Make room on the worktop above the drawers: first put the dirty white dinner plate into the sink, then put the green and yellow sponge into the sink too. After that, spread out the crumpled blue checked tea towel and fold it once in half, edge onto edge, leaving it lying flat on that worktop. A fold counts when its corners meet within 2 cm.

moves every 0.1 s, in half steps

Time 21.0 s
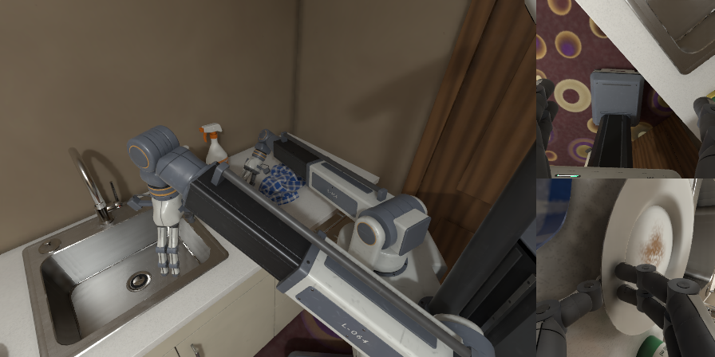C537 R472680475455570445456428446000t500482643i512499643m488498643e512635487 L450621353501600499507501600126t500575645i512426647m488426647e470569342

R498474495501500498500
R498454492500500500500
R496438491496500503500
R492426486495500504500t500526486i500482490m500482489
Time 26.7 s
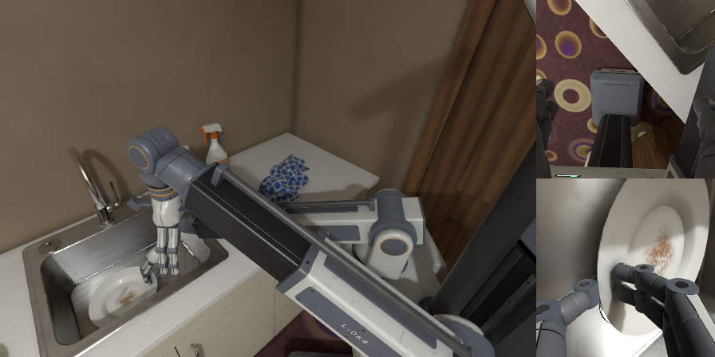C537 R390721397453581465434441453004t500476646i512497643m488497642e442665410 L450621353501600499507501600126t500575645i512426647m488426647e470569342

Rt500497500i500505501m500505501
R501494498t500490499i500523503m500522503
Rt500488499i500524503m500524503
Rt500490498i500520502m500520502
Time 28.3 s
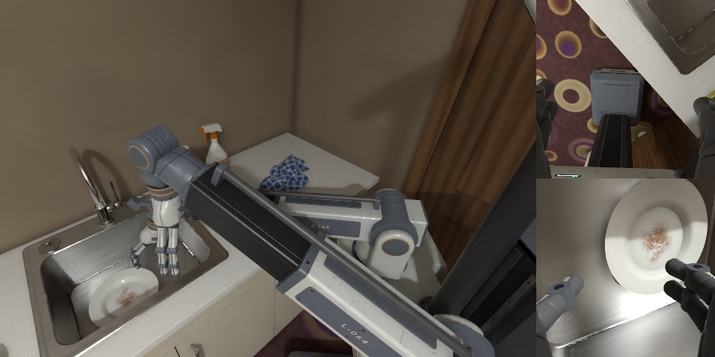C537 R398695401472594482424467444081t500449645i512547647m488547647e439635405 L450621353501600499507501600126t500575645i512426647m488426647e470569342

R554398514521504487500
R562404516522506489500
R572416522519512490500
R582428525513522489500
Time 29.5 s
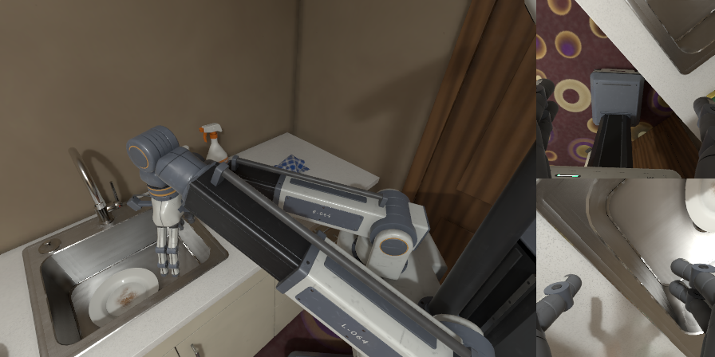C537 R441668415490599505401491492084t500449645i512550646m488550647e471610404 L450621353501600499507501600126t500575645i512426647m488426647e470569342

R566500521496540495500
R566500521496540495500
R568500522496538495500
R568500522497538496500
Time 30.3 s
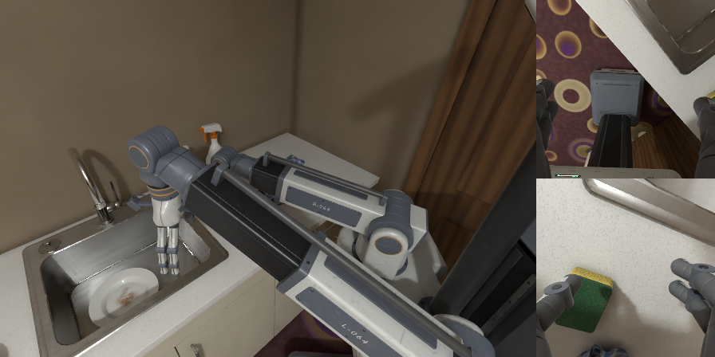C537 R466669423497600503410496543084t500449645i512550646m488550647e492611411 L450621353501600499507501600126t500575645i512426647m488426647e470569342

R568500522497538496500
R566500521496538495500
R565500520496538495500
R557500520497534496500
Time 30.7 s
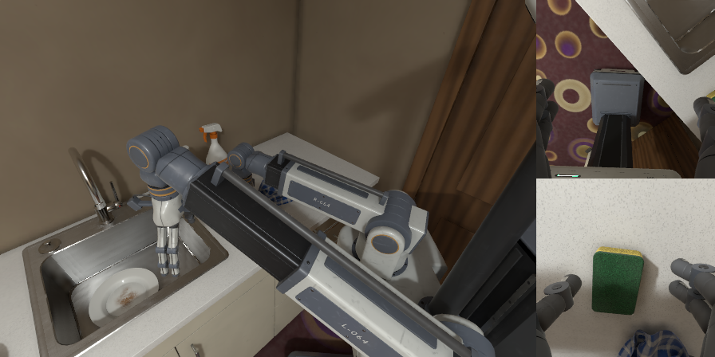C537 R481670428501600500427501569084t500449645i512550646m488550647e502612415 L450621353501600499507501600126t500575645i512426647m488426647e470569342

R544498515499526497500
R532498509499518497500
R517498503
hold
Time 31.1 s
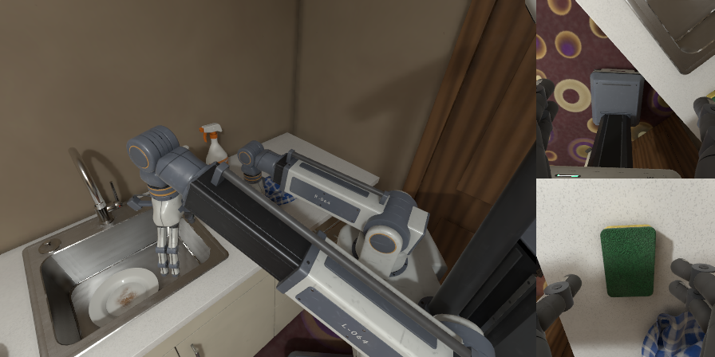C537 R488670430502600499438502578084t500449645i512550646m488550647e508612417 L450621353501600499507501600126t500575645i512426647m488426647e470569342

hold
hold
R500506500
R502518501
R503534502
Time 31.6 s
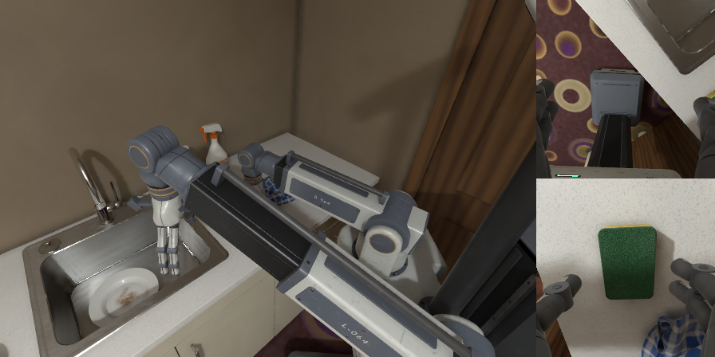C537 R488672430503600499437502578084t500449645i512550646m488550647e507613417 L450621353501600499507501600126t500575645i512426647m488426647e470569342

R504546500
R502546501
R503538499
R503524499
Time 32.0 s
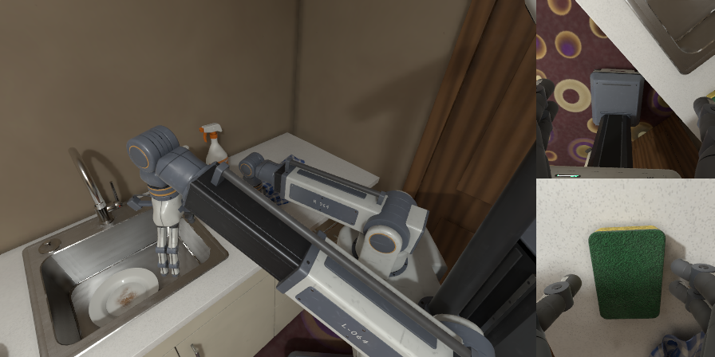C537 R489681431503600499437503578084t500449645i512550646m488550647e508620417 L450621353501600499507501600126t500575645i512426647m488426647e470569342

R503514499
R501506498
hold
hold
Rt500506500i500495500m500496500
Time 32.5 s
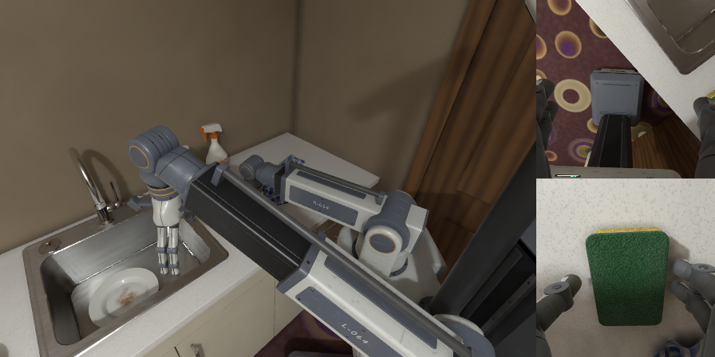C537 R489683431503600499437503578084t500449645i512550646m488550647e508622417 L450621353501600499507501600126t500575645i512426647m488426647e470569342

Rt500514500i500488500m500488500
Ri500488500m500488500
Rt500508500i500495500m500489500
Rt500503500i500495500m500495500
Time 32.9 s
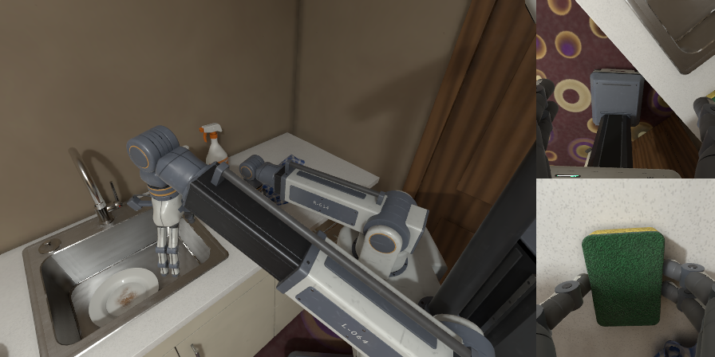C537 R489683431503600499437502578061t500461645i512540646m488539647e508622417 L450621353501600499507501600126t500575645i512426647m488426647e470569342

Rt500505499i500494499m500495499
Rt500520496i500484498m500485498
Rt500532491i500475495m500476495
Rt500527492
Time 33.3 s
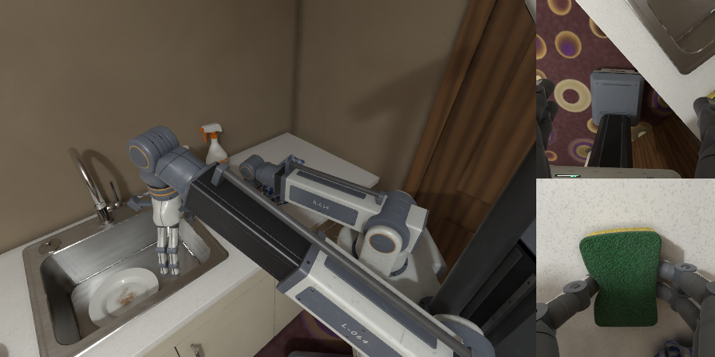C537 R489683431503600499437502578040t500473644i512530646m488530646e508622417 L450621353501600499507501600126t500575645i512426647m488426647e470569342

Rt500516496i500485497m500485497
Rt500507499i500491499m500491499
Rt500503501i500495500m500495500
Rt500502500i500496500m500496500
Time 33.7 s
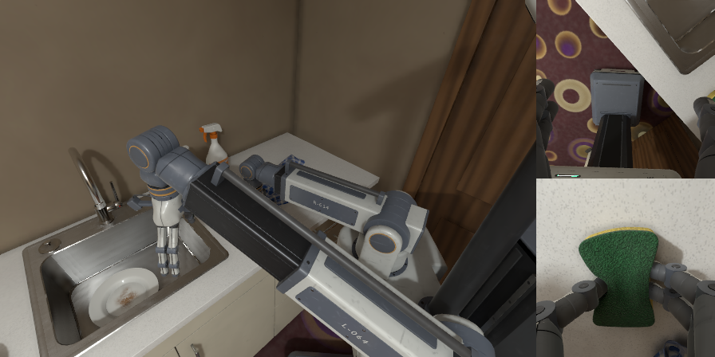C537 R489683431503600499437502578031t500477644i512525646m488525646e508622417 L450621353501600499507501600126t500575645i512426647m488426647e470569342

Rt500502500i500497500m500497500
Rt500502500i500497500m500497500
R502500501t500502500i500497500m500498500
Ri500497500
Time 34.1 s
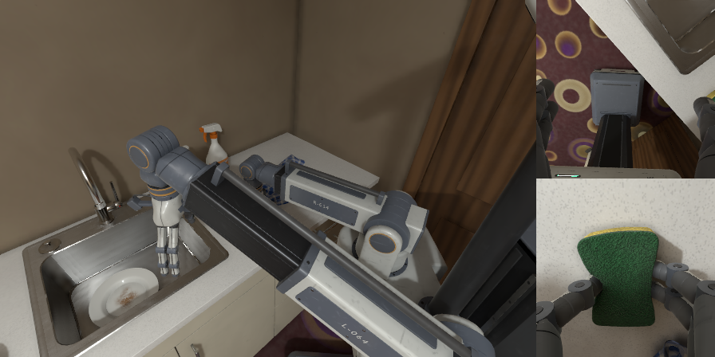C537 R489683431503600499437502578039t500471646i512527647m488527647e508622417 L450621353501600499507501600126t500575645i512426647m488426647e470569342

Rt500503499i500497499m500497499
Ri500497499m500497499
Ri500497499
hold
R501492498t500504499
R501478498m500497499
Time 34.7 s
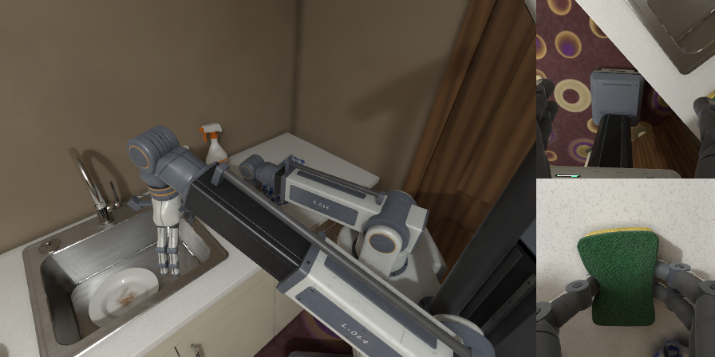C537 R489682431503600499437502578043t500469646i512529647m488529647e508622417 L450621353501600499507501600126t500575645i512426647m488426647e470569342

R497454496
R490430494
R465428485
R433450472
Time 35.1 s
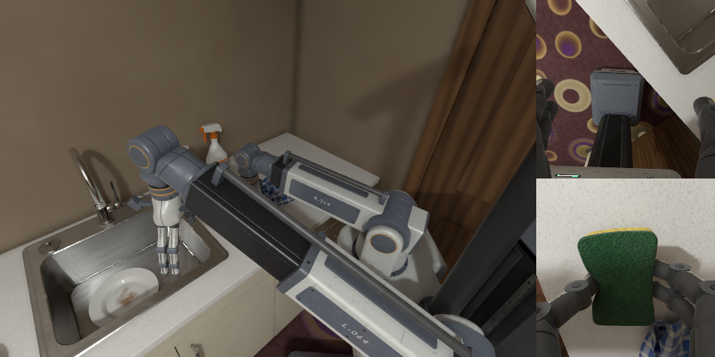C537 R486671430502600499437502578043t500469646i512529647m488529647e505613416 L450621353500600499507501600126t500575645i512426647m488426647e470569342

R409474461499500502500
R400490458
R400498458
R400500458
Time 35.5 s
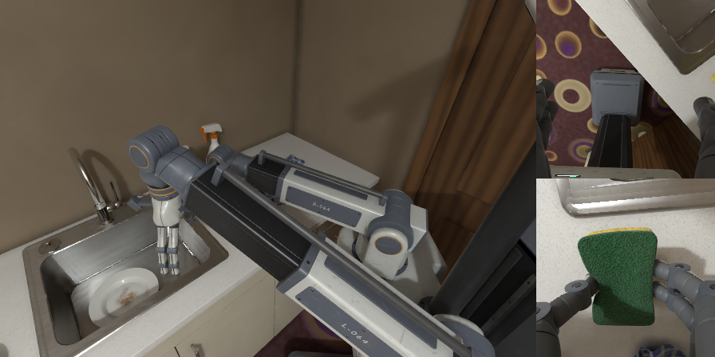C537 R463669421502600499437502578043t500469646i512529647m488530647e487611412 L450621353500600499507501600126t500575645i512426647m488426647e470569342

R401500456
R401500456501500503500
R401500456
R400498458
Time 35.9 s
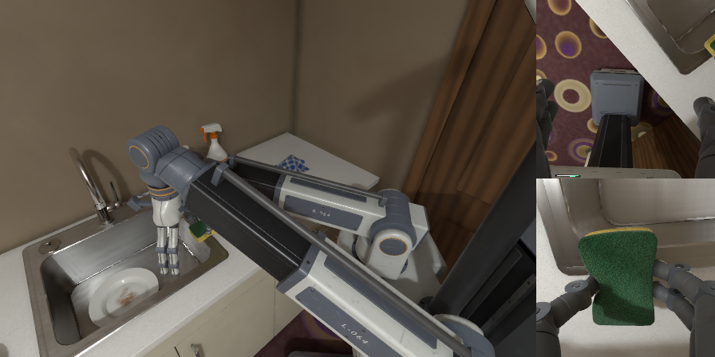C537 R442669413502600500437501578043t500469646i512529647m488530647e468611406 L450621353500600499507501600126t500575645i512426647m488426647e470569342

R400500458
R401504459501500503500
R408520460
R418544466
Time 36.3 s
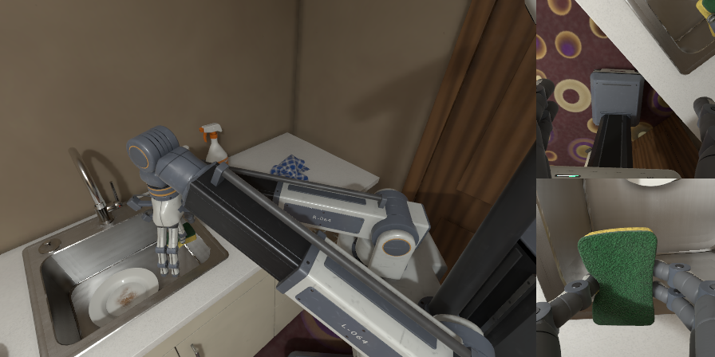C537 R422672405501600500437501578043t500469646i512529647m488530647e448612400 L450621353500600499507501600126t500575645i512426647m488426647e470569342

R439570473
R464590482
R484602491
R497606498
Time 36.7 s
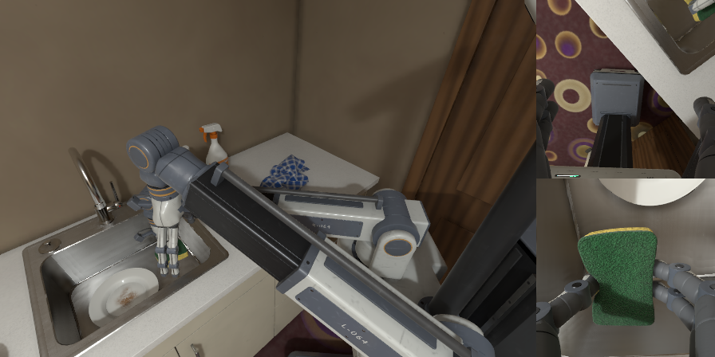C537 R415692403501600500437501578043t500469646i512529647m488530647e439627397 L450621353501600499507501600126t500575645i512426647m488426647e470569342

R501606498
R503606499
R503598499
R502588501
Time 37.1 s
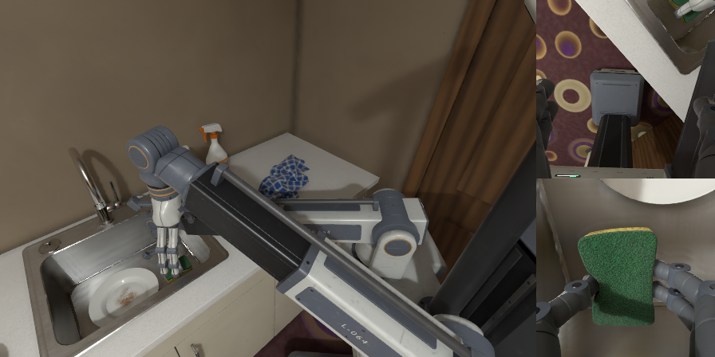C537 R415711403501600500437501578043t500469646i512529647m488530647e439646397 L450621353501600499507501600126t500575645i512426647m488426647e470569342

R502570501
R503552499
R503534499
R503522499
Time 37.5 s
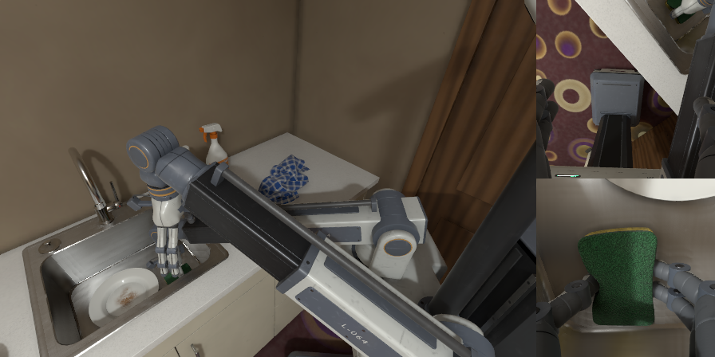C537 R415724403501600500437500578043t500469646i512529647m488530647e438656397 L450621353501600499507501600126t500575645i512426647m488426647e470569342

R503510499
R503502499
hold
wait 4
R500494500
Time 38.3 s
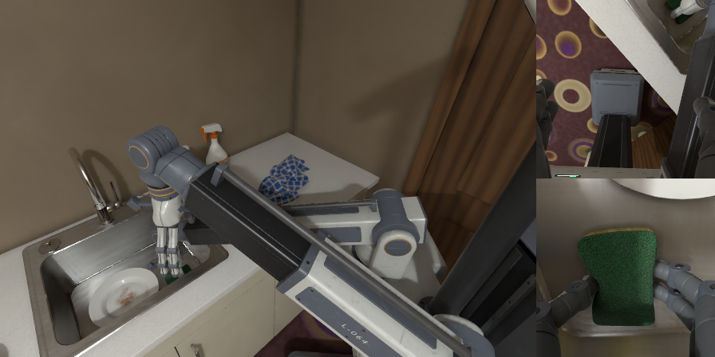C537 R415725403501600500437500578043t500469646i512529647m488530647e439658397 L450621353501600499507501600126t500575645i512426647m488426647e470569342

hold
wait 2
Rt500503500i500498500m500498500
Rt500495500i500506500m500506500
Rt500487500i500515500m500514500
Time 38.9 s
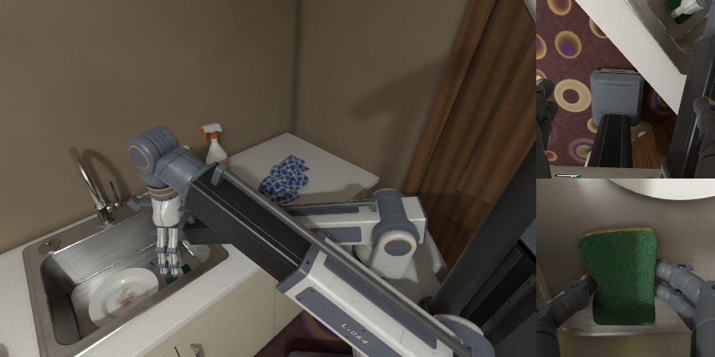C537 R415725403501600500437500578052t500464646i512533647m488534647e438657397 L450621353501600499507501600126t500575645i512426647m488426647e470569342

Rt500486499i500516499m500515499
Rt500488499i500514499m500513499
Rt500494499i500507499m500507499
Rt500498500i500502500m500502500
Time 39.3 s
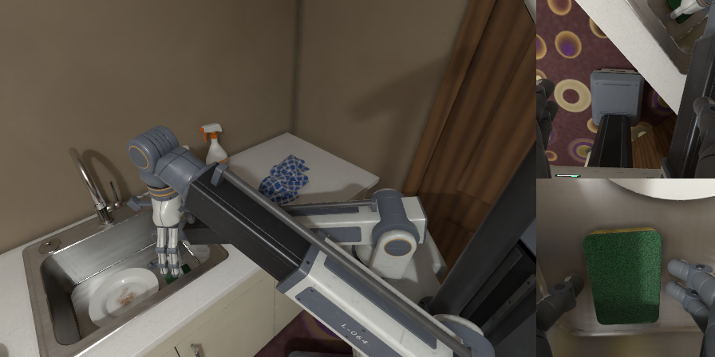C537 R415725403501600500437500578079t500452645i512548647m488547646e438657397 L450621353501600499507501600126t500575645i512426647m488426647e470569342

hold
R503492499
R503480499
R503460499
R501440498
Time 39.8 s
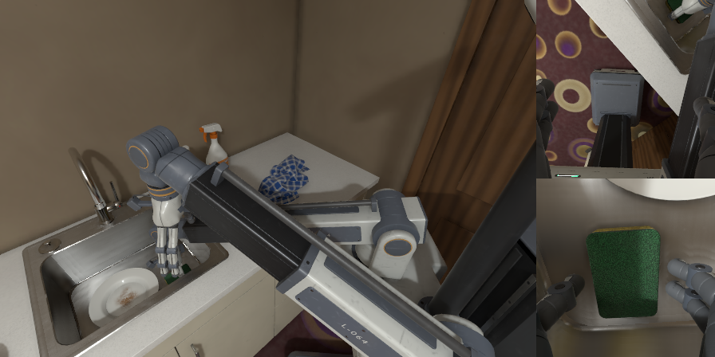C537 R415721403500600500437500578078t500452645i512547647m488547646e439654397 L450621353501600499507501600126t500575645i512426647m488426647e470569342

R501420498
R500400500
R502388501
R502384501
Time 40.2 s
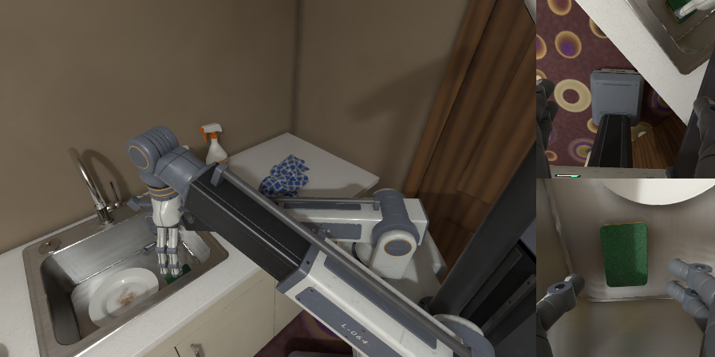C537 R415703403500600500437500578078t500452645i512547647m488547646e439639397 L450621353501600499507501600126t500575645i512426647m488426647e470569342

R503384499
R501384498
R505384503t500509500i500492500m500491500
R515386510t500513500i500488500m500488500
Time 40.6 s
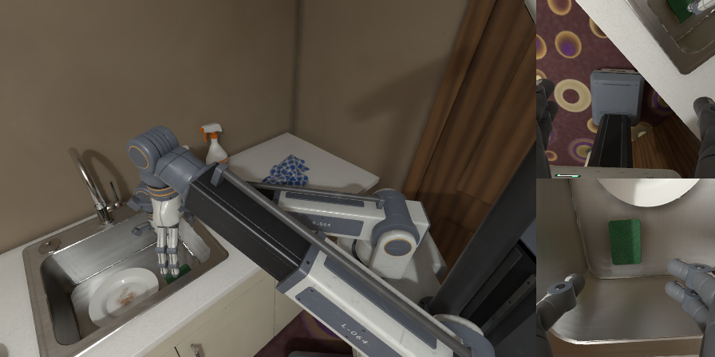C537 R415680403500600500437500578075t500453646i512546647m488545647e439619397 L450621353501600499507501600126t500575645i512426647m488426647e470569342

R533402527502500501500i500488500m500488500
R553426548t500511500i500488500m500488500
R572452565503500502500t500503500i500497500m500497500
R580468574t500515497i500489498m500489498
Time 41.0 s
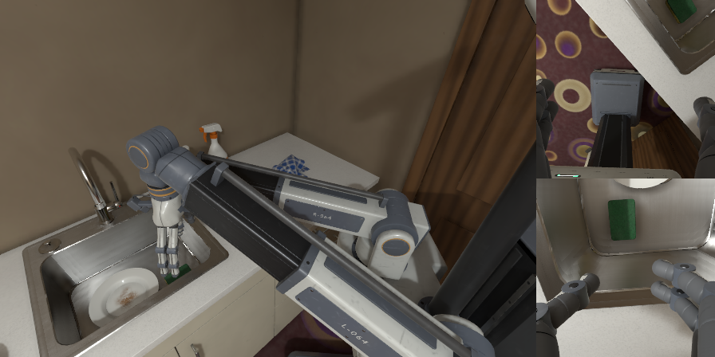C537 R424664412499600501437499578048t500467646i512532647m488532647e449606404 L450621353501600499507500600126t500575645i512426647m488426647e470569342

R584478576504502500500t500502500i500498500m500499500
R583480578t500513497i500489498m500489498
R581482577503500502500t500497501i500500501m500500501
R582482575503500502500t500497501
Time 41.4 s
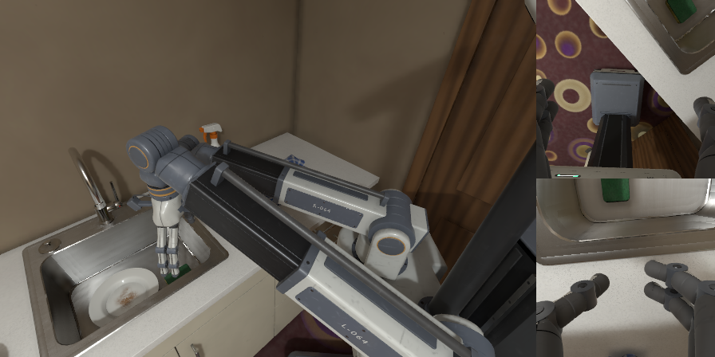C537 R441660427498600503438497578031t500476644i512525646m488525645e465603415 L450621353501600499507500600126t500575645i512426647m488426647e470569342

R584480576i500503501
R584480576504500500500
R584482576
R584482576504500500500
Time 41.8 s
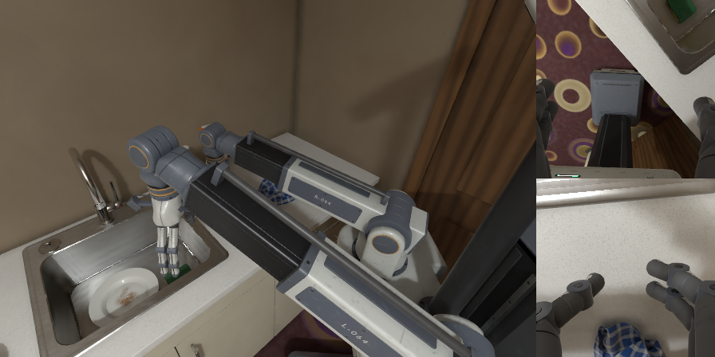C537 R458657442497600505438494578039t500471645i512528647m488527647e481601426 L450621353501600499507500600126t500575645i512426647m488426647e470569342

R583480578
R582480575503502502500
R582482575503502502500
R584480576504500500500
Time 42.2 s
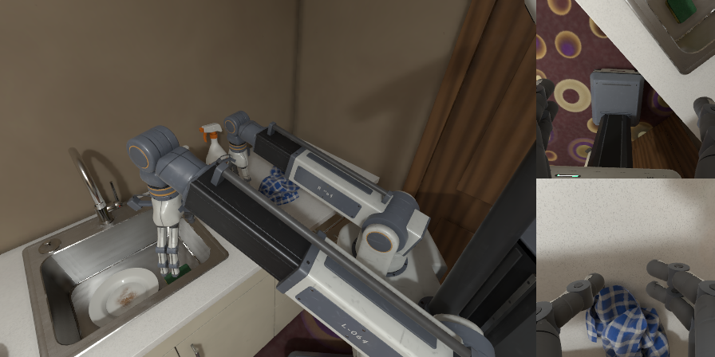C537 R473654456496600507438492578039t500471645i512528647m488527647e496598438 L450621353501600499507500600126t500575645i512426647m488426647e470569342

R584480576504500500500
R582480575
R582482575503500502500
R583482578504500500500
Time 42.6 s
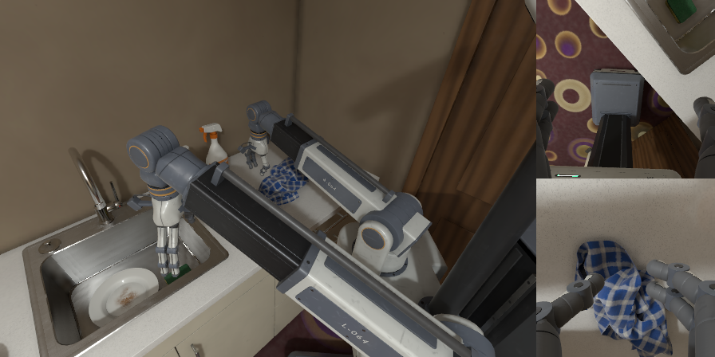C537 R492650473495600509438490578039t500471645i512528647m488527647e510596449 L450621353501600499507500600126t500575645i512426647m488426647e470569342

R583484578506500501500
R583486578
R581494577505502503500
R580502579505502503500
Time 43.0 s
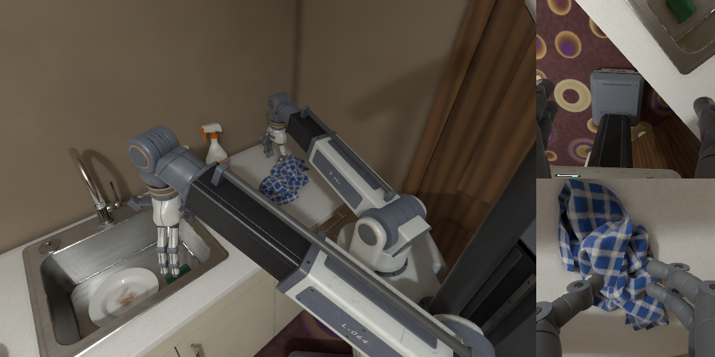C537 R509648489494599512439487578039t500471645i512528647m488527647e524594461 L450621353501600499507501600126t500575645i512426647m488426647e470569342

R577510579507502504500
R576518581507502504500
R573526579507502504500
R570536580509502505500
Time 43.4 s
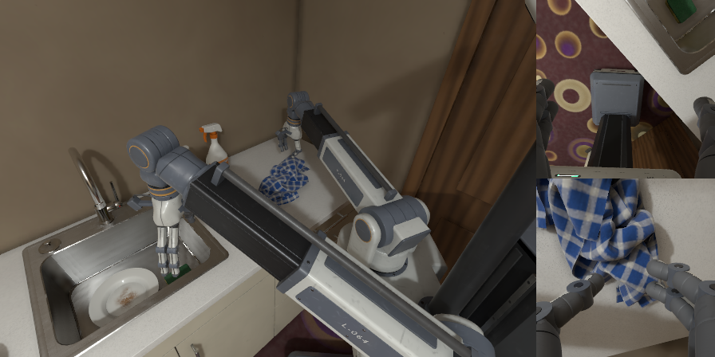C537 R524652506491598516440482578039t500471645i512528647m488527647e538598473 L450621353501600499507501600126t500575645i512426647m488426647e470569342

R565540577509504505500
R562542573509504505500
R551534560507502504500
R538522542505502503500
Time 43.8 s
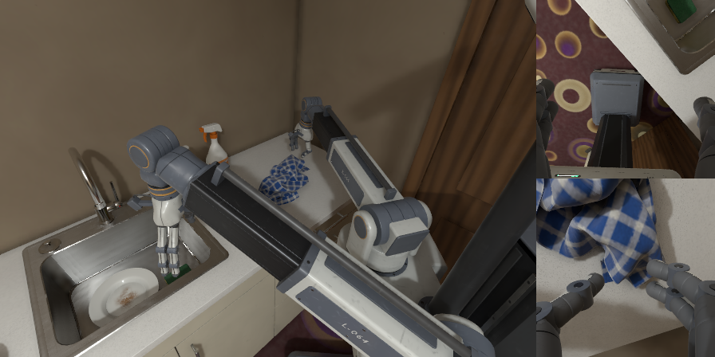C537 R537661521488597521442476578039t500471645i512528647m488527647e549605484 L450621353501600499507501600126t500575645i512426647m488426647e470569342

R522510522503502502500
R510502508
hold
hold
hold
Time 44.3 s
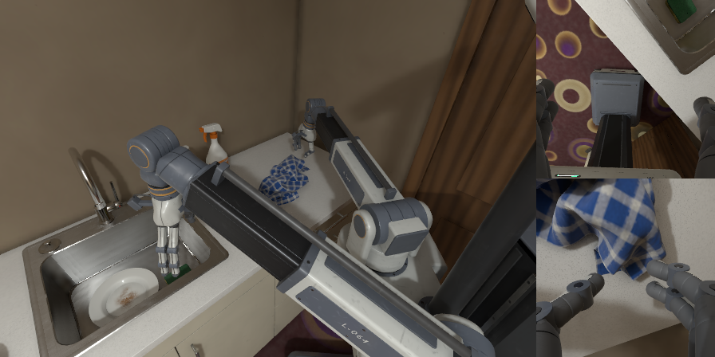C537 R540663524487597522443475578039t500471645i512528647m488527647e552607486 L450621353500600499507501600126t500575645i512426647m488426647e470569342

hold
hold
R500498496
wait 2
R501496498
hold
R501500498
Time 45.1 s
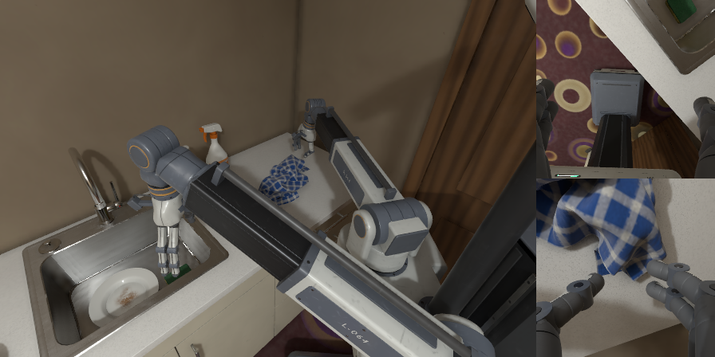C537 R539663524487597522443475578039t500471645i512528647m488527647e552607485 L450621353500600499507501600126t500575645i512426647m488426647e470569342

R501510498
R501524498
R501540498
R501550498
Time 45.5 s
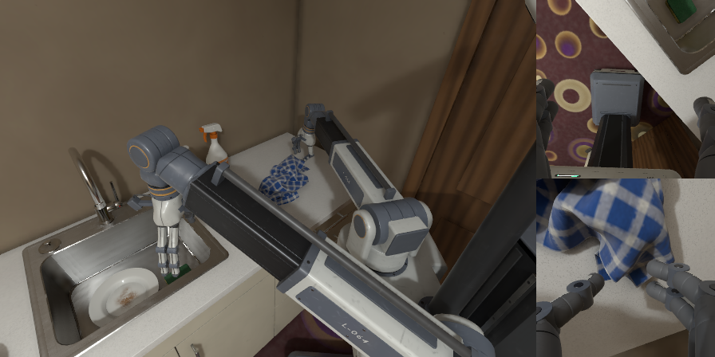C537 R539669524487597522443475578039t500471645i512528647m488527647e552611485 L450621353500600499507501600126t500575645i512426647m488426647e470569342

R501550498
R501542498
R501534498
R502526497
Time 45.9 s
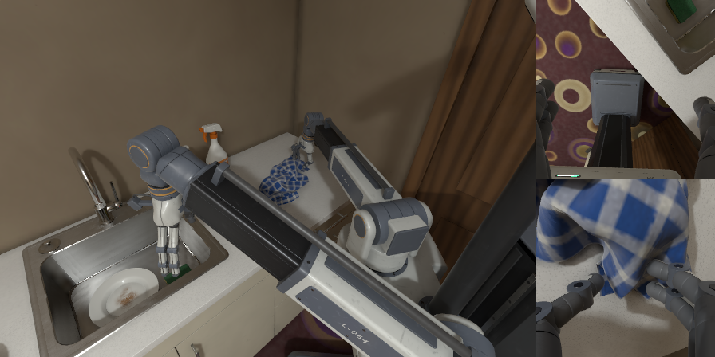C537 R539678524487597522443475578039t500471645i512528647m488527647e552619485 L450621353500600499507501600126t500575645i512426647m488426647e470569342

R501516498
R501508498
hold
hold
Rt500504500i500495500m500496500
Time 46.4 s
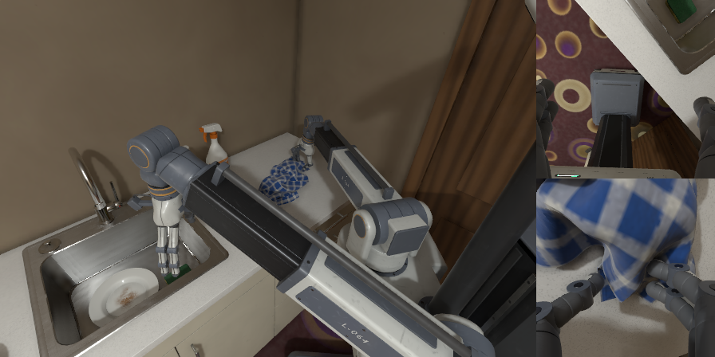C537 R539680524487597522443475578039t500471645i512528647m488527647e552621485 L450621353500600499507501600126t500575645i512426647m488426647e470569342

Rt500505500m500495500
Rt500505500i500495500m500495500
Rt500505500i500495500m500495500
Rt500505500i500495500m500495500
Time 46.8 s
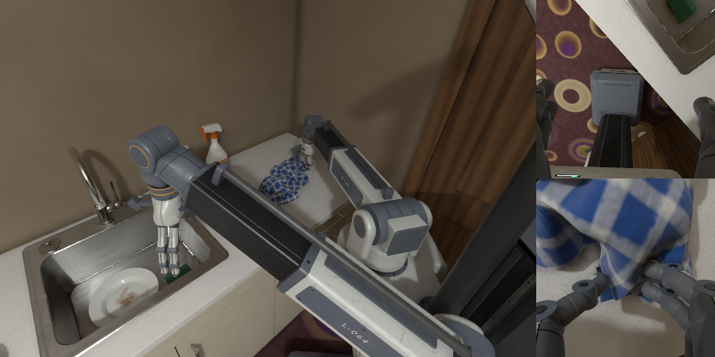C537 R539680524487597522443475578029t500476645i512523647m488522647e552621485 L450621353500600499507501600126t500575645i512426647m488426647e470569342

Rt500505500i500495500m500495500
Rt500505500i500494500m500495500
Rt500505500i500494500m500495500
Rt500505500i500494500m500495500
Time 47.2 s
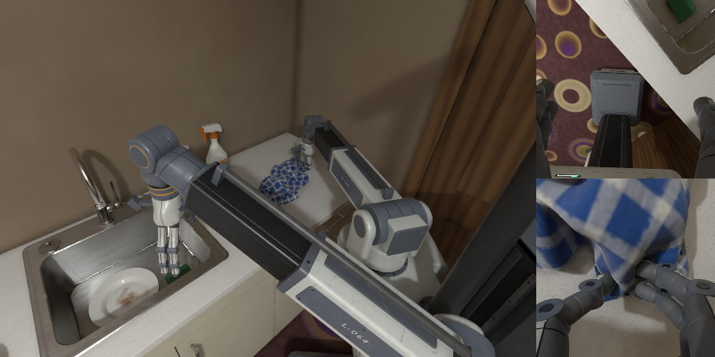C537 R539680524487597522443475578018t500482645i512517647m488517647e552621485 L450621353500600499507501600126t500575645i512426647m488426647e470569342

Rt500505500i500494500m500495500
Rt500505500i500494500m500495500
Rt500505500i500494499m500495500
Rt500505500i500493499m500495500
